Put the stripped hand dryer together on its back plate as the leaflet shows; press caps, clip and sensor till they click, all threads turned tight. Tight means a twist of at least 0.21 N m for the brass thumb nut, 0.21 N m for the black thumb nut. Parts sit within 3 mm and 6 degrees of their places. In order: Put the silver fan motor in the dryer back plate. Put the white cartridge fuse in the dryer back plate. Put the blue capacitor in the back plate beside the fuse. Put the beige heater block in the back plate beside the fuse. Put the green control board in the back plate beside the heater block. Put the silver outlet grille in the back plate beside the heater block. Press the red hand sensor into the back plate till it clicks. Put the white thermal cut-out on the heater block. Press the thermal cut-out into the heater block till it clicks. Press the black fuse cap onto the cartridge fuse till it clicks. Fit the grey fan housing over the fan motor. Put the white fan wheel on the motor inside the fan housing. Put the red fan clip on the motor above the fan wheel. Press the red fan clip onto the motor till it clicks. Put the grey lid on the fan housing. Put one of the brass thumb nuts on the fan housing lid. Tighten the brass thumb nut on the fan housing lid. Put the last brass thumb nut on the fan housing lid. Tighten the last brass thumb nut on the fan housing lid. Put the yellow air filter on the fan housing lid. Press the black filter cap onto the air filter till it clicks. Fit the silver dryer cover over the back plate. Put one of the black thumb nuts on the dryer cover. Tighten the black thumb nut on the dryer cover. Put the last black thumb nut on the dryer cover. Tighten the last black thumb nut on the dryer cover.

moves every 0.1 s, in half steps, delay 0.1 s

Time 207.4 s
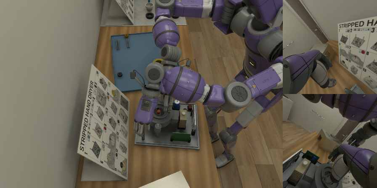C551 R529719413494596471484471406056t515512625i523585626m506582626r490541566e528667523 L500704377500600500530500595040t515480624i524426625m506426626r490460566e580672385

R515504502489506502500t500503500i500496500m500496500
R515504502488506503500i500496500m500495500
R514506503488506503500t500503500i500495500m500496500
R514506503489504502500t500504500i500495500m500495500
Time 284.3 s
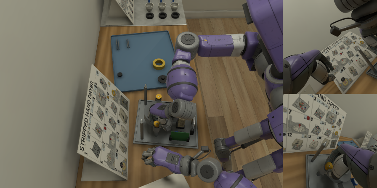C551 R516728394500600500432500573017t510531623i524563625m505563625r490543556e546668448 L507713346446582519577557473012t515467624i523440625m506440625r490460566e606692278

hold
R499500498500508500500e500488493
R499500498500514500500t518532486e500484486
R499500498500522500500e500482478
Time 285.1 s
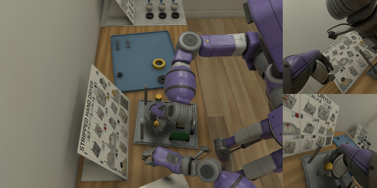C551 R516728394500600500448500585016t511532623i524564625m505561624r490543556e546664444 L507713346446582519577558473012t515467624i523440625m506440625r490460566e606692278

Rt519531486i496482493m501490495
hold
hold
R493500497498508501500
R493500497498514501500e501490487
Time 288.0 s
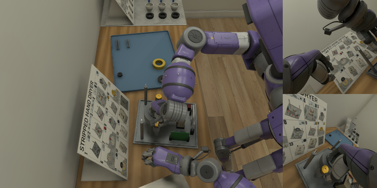C551 R517721396500600500466500594042t515519625i524575626m507577626r490540565e548653441 L507713346446582519577557473012t515467624i523440625m506440625r490460566e606692278

R540498626500450500500t500498500i500502500m500501500e535446641
R543504631502448499500t500495500i500505500m500504500e549458649
R544508629501448497500t500498500i500502500m500502500e564486656
R538508630501448497500t500494500i500505500m500506500e583502661
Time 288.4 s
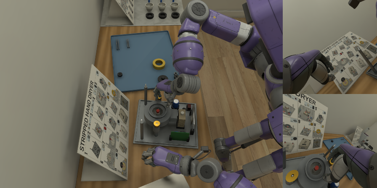C551 R524718421499600500437499577048t515516625i524578626m507578625r490540566e554642469 L507713346446582519577558473012t515467624i523440625m506440625r490460566e606692278

R530510630499450498500t501498500i500501500m500502500e606534667
R522512628500450500500t501494500i500506500m500506500e631554661
R516514630500448500500t500498500i500502500m500502500e658572648
R508514628500448500500t500493500i500507500m500506500e675590623
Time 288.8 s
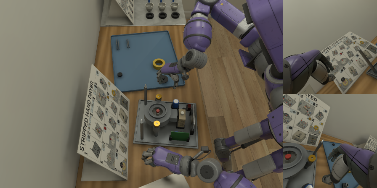C551 R531721448500600499413500549057t515511625i524582626m507583625r490540566e575647503 L507713346446582519577558473012t515467624i523440625m506440625r490460566e606692278

R499518633500448500500t500498500i500502500m500502500e678598591
R492522633503448501500t500493500i500507500m500507500
R485520633503448501500t500497500i500503500m500503500
R480520629501450502500t500493500i500507500m500507500
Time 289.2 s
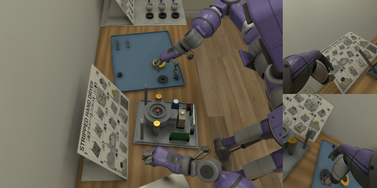C551 R531724474501600500401501514068t515506625i524588626m507588625r490540566e609665523 L507713346446582519577557473012t515467624i523440625m506440625r490460566e606692278

R478522625500450500500t500497500i500503500m500503500
R478526623500450500500t500494500i500506500m500506500
R480532617501452502500
R486542575501468502500
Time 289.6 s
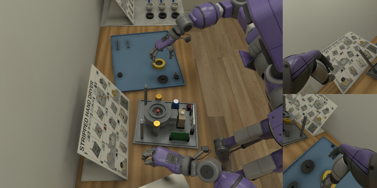C551 R526729500501600499402501479081t515499625i524595626m507595625r490540566e621670524 L507713346446582519577558473012t515467624i523440625m506440625r490460566e606692278

R494550532
R499538506
hold
R500502500501500502500
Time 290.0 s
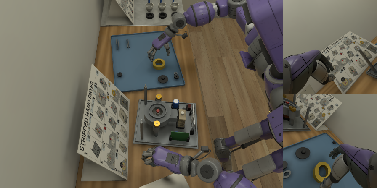C551 R525737510501600500406500465086t515496625i524598626m507597625r490540566e617670524 L507713346446582519577557473012t515467624i523440625m506440625r490460566e606692278

hold
hold
R499514498
R499530498
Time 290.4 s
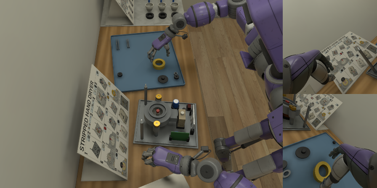C551 R525738510500600500406500465086t515496625i524598626m507597625r490540566e618670524 L507713346446582519577557473012t515467624i523440625m506440625r490460566e606692278

R497538499
R498538501
R500536500
R500530500
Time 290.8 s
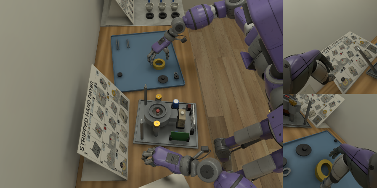C551 R524744510500600500406500465086t515496625i524598626m507597625r490540566e615669524 L507713346446582519577557473012t515467624i523440625m506440625r490460566e606692278

R500518500
hold
hold
Rt500502500i499499500m500498500
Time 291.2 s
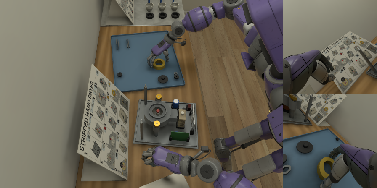C551 R524748510500600500406500465086t515496625i524598626m507597625r490540566e613670524 L507713346446582519577557473012t515467624i523440625m506440625r490460566e606692278

R500500500t500507500i499493500m500492500
Rt500510500i500489500m500488500
Rt500510500i500490500m500489500
Rt500503500i500497500m500495500
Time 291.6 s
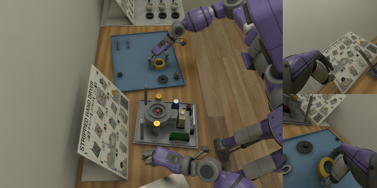C551 R524748510500600500406500465069t515504625i524589626m507588625r490540566e613670524 L507713346446582519577557473012t515467624i523440625m506440625r490460566e606692278

Rt500498500i500497500m500500499
Rt500501500i500501500m500498500
Rt500507500i500498500m500496500r500500498
Rt500512500i500497500m500494500r500500497
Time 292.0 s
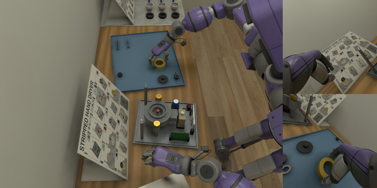C551 R524748510500600500406500465066t515505625i524586626m507586625r490540566e613670524 L507713346446582519577557473012t515467624i523440625m506440625r490460566e606692278

Rm500494499r500500497
Rt500511500i500496500m500492499r500500497
Ri500495500r500500497
Rr500500497
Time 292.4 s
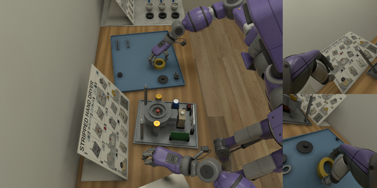C551 R524748510500600500406500465063t515507625i524585626m507585625r490540562e613670524 L507713346446582519577557473012t515467624i523440625m506440625r490460566e606692278

Rr500500497
Ri499497500r500501497
R500496500
R499476498
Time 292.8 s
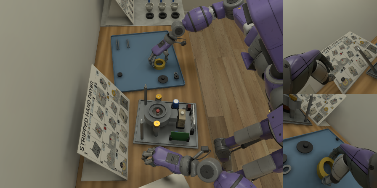C551 R524748510500600500406500465063t515507625i524584626m507585625r490541558e613670524 L507713346446582519577557473012t515467624i523440625m506440625r490460566e606692278

R502452492r500501498
R509438459
R519438422500498500500
R525442394
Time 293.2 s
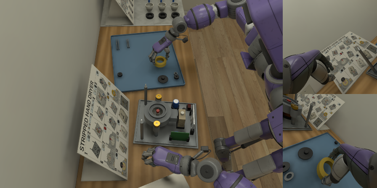C551 R526739505500600500406500465063t515507625i523584626m507585625r490542556e617670524 L507713346446582519577558473012t515467624i523440625m506440625r490460566e606692278

R527444381500498500500
R524448378500498500500
R520452378499498498500
R512456377499496498500
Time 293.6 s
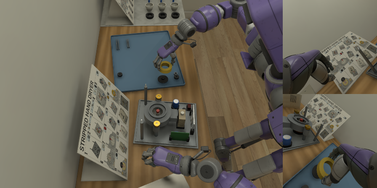C551 R531728481499600501407500464063t515507625i523584626m507585625r490542556e620669524 L507713346446582519577557473012t515467624i523440625m506440625r490460566e606692278

R504458372
R492464372e403466481
R482470371497498499500e389458466
R471476372497496499500e376454451
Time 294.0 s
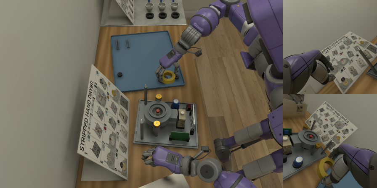C551 R531719455500600501407500462063t515507625i523584626m507585625r490542556e605665522 L507713346446582519577558473012t515467624i523440625m506440625r490460566e606692278

R465482373e373458434
R458484375498498501500
R455486377498498501500
R457496387
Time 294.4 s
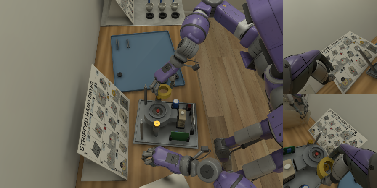C551 R524716432500600500408500461063t515507625i523584626m507585625r490542556e580656509 L507713346446582519577557473012t515467624i523440625m506440625r490460566e606692278

R463510405498498501500e425494422
R479530440e452508447
R492542479e480514480
R500534500e496520498
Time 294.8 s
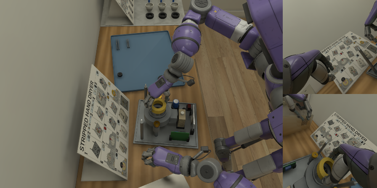C551 R517719412500600500409500460063t515507625i523584626m507585625r490542556e564654494 L507713346446582519577557473012t515467624i523440625m506440625r490460566e606692278

hold
hold
hold
Rt499511500i501496500r500501500
hold
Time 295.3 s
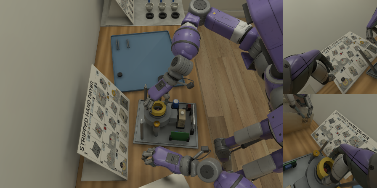C551 R517722412500600499409499459063t515507625i523584626m507585625r490542556e563657493 L507713346446582519577558473012t515467624i523440625m506440625r490460566e606692278

hold
R499504503503498501500
R499506503
R499508503
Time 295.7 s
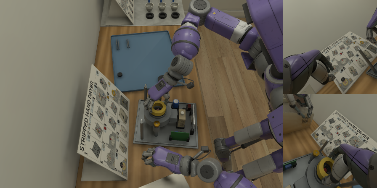C551 R517722413499600500409499459063t515507625i524584626m507585625r490543556e563657493 L507713346446582519577557473012t515467624i523440625m506440625r490460566e606692278

R500508500
R500508500
R500508500
R500506500
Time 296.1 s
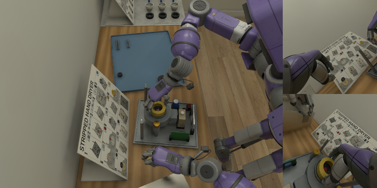C551 R517724413499600500409499459063t515507625i524584626m507585625r490543556e563658493 L507713346446582519577557473012t515467624i523440625m506440625r490460566e606692278

hold
Rt501511499i499497499
hold
hold
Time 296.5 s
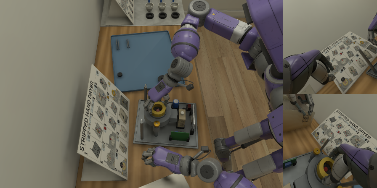C551 R517725413499600500409499459063t515507625i524584626m507585625r490543556e563658493 L507713346446582519577557473012t515467624i523440625m506440625r490460566e606692278

hold
hold
R500502500
R500504500
R500506500
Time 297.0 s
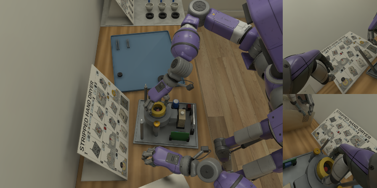C551 R517725413499600500409499459063t516507624i524584625m507585625r490543556e563658493 L507713346446582519577557473012t515467624i523440625m506440625r490460566e606692278

R500506500
hold
R500502500
hold
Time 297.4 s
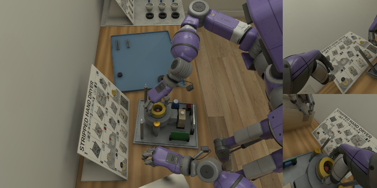C551 R517726413499600500409499459063t516507624i524584625m507585625r490543556e563659493 L507713346446582519577557473012t515467624i523440625m506440625r490460566e606692278

hold
Rt500505500i500498500m500496499
Rt499500500i500499500m500499500
Rt500499500i500501500m500501500
Rt500499500i500502500m500502500
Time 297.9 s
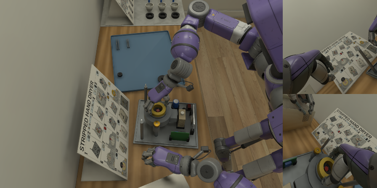C551 R517726413499600500409499459064t515506624i524585625m507586625r490543556e563659493 L507713346446582519577557473012t515467624i523440625m506440625r490460566e606692278

Rt500498500i500503500m500503500
Rt500497500i500503500m500503500
Rt500492500i500509500m500508500r500498504
Rt500494500r500499505
Rr500499505
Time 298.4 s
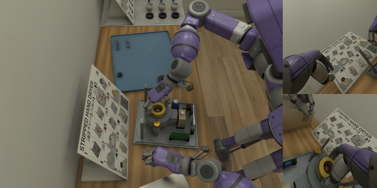C551 R517726413499600500409499459074t515502624i524590625m507591625r490543557e563659493 L507713346446582519577557473012t515467624i523440625m506440625r490460566e606692278

Rr500499505
R500486500r500499505
R500460500r500499504
R507446512t500503500i500498500m500499500
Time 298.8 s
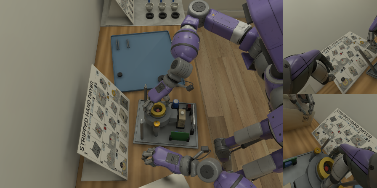C551 R517726413499600500409500459082t515498624i524595625m507595625r490541563e563659493 L507713346446582519577557473012t515467624i523440625m506440625r490460566e606692278

R520454532t500507501i500495501m499497500r500500499e532472532
R532472551500498500500t500505500i500496500m500495500r500500501
R538488564499496498500m500498500r500499500
R541504569t500499500m500498500r500500501
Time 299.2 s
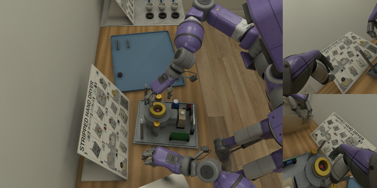C551 R521716419499600500409499458074t515503625i524591626m506592625r490540565e569654499 L507713346446582519577558473012t515467624i523440625m506440625r490460566e606692278

R542508570502496499500t500499500i500499500
R538508568t500505500i500497500m500497500r500500499
R536508567500498500500t500501500m500498500r499500500
R528510567499498498500t500503500i500494500m500495500r500500501
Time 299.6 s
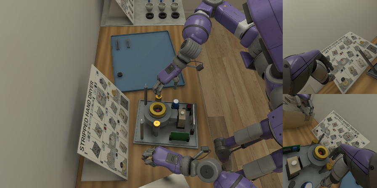C551 R529717433499600500410499456071t515504625i524590625m506590625r490540566e583658512 L507713346446582519577558473012t515467624i523440625m506440625r490460566e606692278

R525512569501496497500t500503500i500494500m500495500r500500501
R518514569502496499500t500508500i500494500m500495500
R512516568500496500500t500503500i500496500m500495500
R505516568t500503500i500495500m500495500
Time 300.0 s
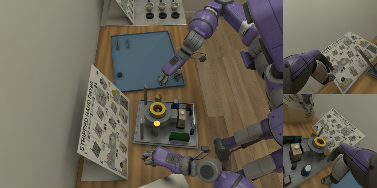C551 R534719447500600500411500454060t515509625i524583625m506585625r490540567e599663520 L507713346446582519577558473012t515467624i523440625m506440625r490460566e606692278

R499518569500498500500t500503500i500496500m500495500
R493520568500498500500t500509500i500495500m500495500
R489522569500496500500t500504500i500496500m500495500
R483522567t500504500i500495500m500495500
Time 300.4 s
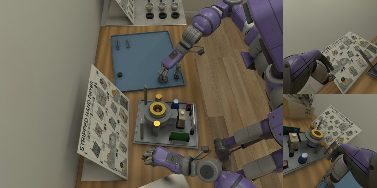C551 R535722459499600500412499452051t515512625i524578625m506579625r490540567e611666523 L507713346446582519577558473012t515467624i523440625m506440625r490460566e606692278

R481524567502498499500t499504500m500495500
R482528568502498499500i500495500m500495500
R483532567500496500500t500505500m500496500
R487542554t500501500i500501500m500499500
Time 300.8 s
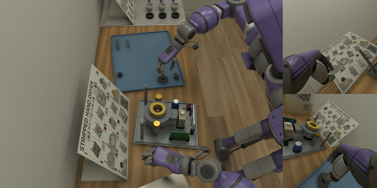C551 R531728474500600500413500450038t515519625i524572625m506572625r490540567e615668524 L507713346446582519577557473012t515467624i523440625m506440625r490460566e606692278

R494550528t500506499i500498500m500497499r500500499
R498546508t500503500i500499500m500499500
R500524500t500504499m500498500
Rt500499500m500501500
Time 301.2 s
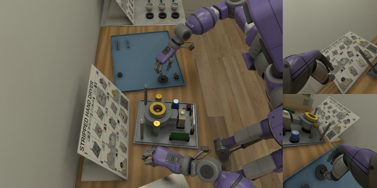C551 R529737482500600500414500449030t515524624i524569625m506569625r490540566e615669524 L507713346446582519577557473012t515467624i523440625m506440625r490460566e606692278

Rt500499500
Rt500499500m500501500
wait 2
R498516501
R498530501
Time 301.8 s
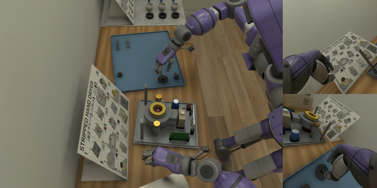C551 R529738481500600500414500449030t515524624i524569625m506570625r490540566e615669524 L507713346446582519577558473012t515467624i523440625m506440625r490460566e606692278

R500540500502500499500
R500538500
R500536500
R498532501
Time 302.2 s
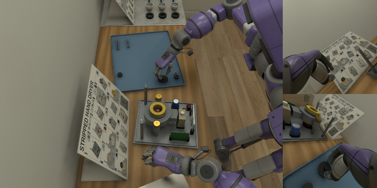C551 R529745482500600501414501449030t515524624i524569625m506570625r490540566e612670523 L507713346446582519577557473012t515467624i523440625m506440625r490460566e606692278

R500518500
R500508500
hold
Rt500502500i500498500m500498500
Rt500508500i500492500m500492500
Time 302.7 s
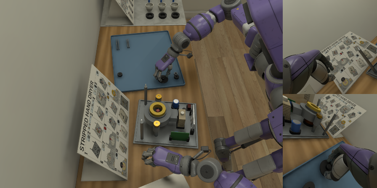C551 R529749482500600500414500449030t515524624i524569625m506570625r490540566e610670523 L507713346446582519577558473012t515467624i523440625m506440625r490460566e606692278

Rt500511500i500489500m500489500
Rt500504500i500498500m500499500
Rt501508498i499497499m500497499r500500498
Rt501511497i499495498m500495498r500500497
Rr500500497
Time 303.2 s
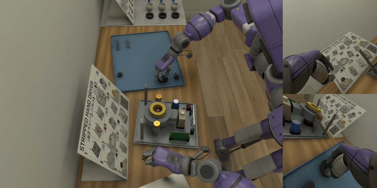C551 R529749482500600501414500449015t515533624i524562625m506563625r490540565e610670523 L507713346446582519577557473012t515467624i523440625m506440625r490460566e606692278

Rr500500497
Rr500500497
Ri499495499
Rt501509497m500495498r500501497
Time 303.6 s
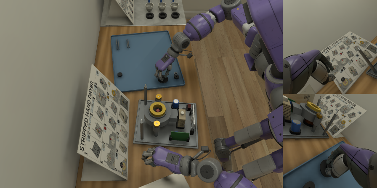C551 R529749482500600501414500449011t515535624i524561625m506561625r490540561e610670523 L507713346446582519577557473012t515467624i523440625m506440625r490460566e606692278

R500496500
R499476498
R497450492r500501498
R494430464
